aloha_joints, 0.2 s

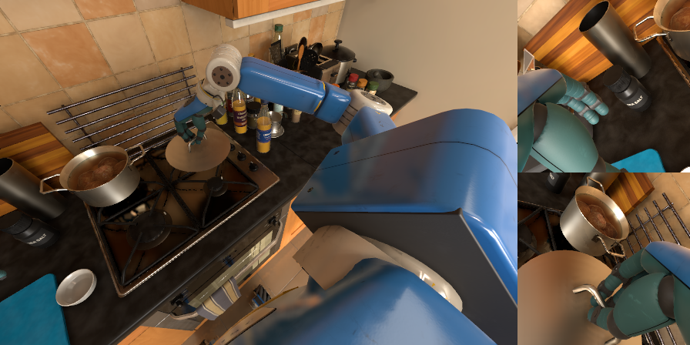R joints 41 66 -28 114 78 -71 6, 550 -204 212, -1 0 -100, 75 66 -1, 0, tips 16 45 123, 21 60 123, 4 49 125. L joints 79 84 -81 128 56 -70 86, 534 258 193, 0 0 -100, -97 -26 -1, 72, tips 15 -3 125, 21 -91 125, 4 -90 125. Torso joints 720. Base. Camera 112 -52 590, 48 -42 -77, -66 -75 0
[1.372, 1.474, -1.413, 2.230, 0.973, -1.219, 1.492, 0.75, 0.015, -0.003, 0.125, 0.021, -0.091, 0.125, 0.004, -0.090, 0.125, 0.724, 1.153, -0.482, 1.981, 1.361, -1.240, 0.104, 0.00, 0.016, 0.045, 0.123, 0.021, 0.060, 0.123, 0.004, 0.049, 0.125, 0.720, 0.000, 0.000, 0.000]

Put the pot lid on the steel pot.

[1.371, 1.477, -1.412, 2.232, 0.973, -1.217, 1.493, 0.75, 0.015, -0.003, 0.125, 0.021, -0.091, 0.126, 0.004, -0.090, 0.125, 0.858, 0.998, -0.586, 1.874, 1.253, -1.265, 0.157, 0.00, 0.014, 0.048, 0.121, 0.021, 0.059, 0.123, 0.004, 0.046, 0.123, 0.720, 0.000, 0.000, 0.000]
